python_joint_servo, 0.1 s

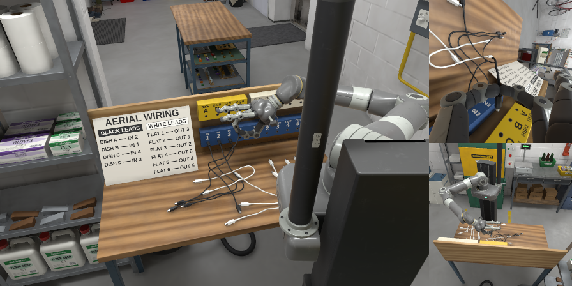R joints 48 98 86 110 -73 61 -74, 502 292 212, -21 78 -59, -15 57 80, 0, tips 0 -13 158, 30 112 167, 0 8 161, -30 114 165. Torso joints 884. Base. Camera -558 301 944, 80 7 -59, 5 -100 -4
arm.servo_j([0.831, 1.715, 1.494, 1.925, -1.274, 1.067, -1.292])
arm.gripper.move(0.000)
arm.move_thumb(0.000, -0.013, 0.158)
arm.move_index(0.030, 0.112, 0.167)
arm.move_middle(0.000, 0.008, 0.161)
arm.move_ring(-0.030, 0.114, 0.165)
torso.move(0.884)
base.move(0.000, 0.000, 0.000)

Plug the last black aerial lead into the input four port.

arm.servo_j([0.827, 1.774, 1.442, 1.835, -1.301, 1.087, -1.394])
arm.move_thumb(0.000, -0.007, 0.155)
arm.move_index(0.030, 0.110, 0.168)
arm.move_middle(0.000, -0.001, 0.156)
arm.move_ring(-0.030, 0.112, 0.167)
torso.move(0.883)
